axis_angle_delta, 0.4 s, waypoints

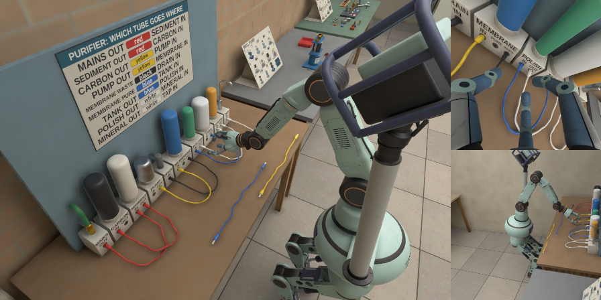R 561 -27 935, 83 -4 -55, 5 -99 15, 46, tips 0 -52 147, 17 11 146, -18 11 146. Base. Camera 48 754 1766, 37 -63 -68, -86 -51 0

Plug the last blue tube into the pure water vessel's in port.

position: -2.4 -0.9 0.0; rotation: -0.77 0.29 0.57 32.0; gripper: 4.6; thumb: 0.0 0.0 0.0; index: 0.0 0.0 0.0; middle: 0.0 0.0 0.0
base: 0.0 0.0 0.0
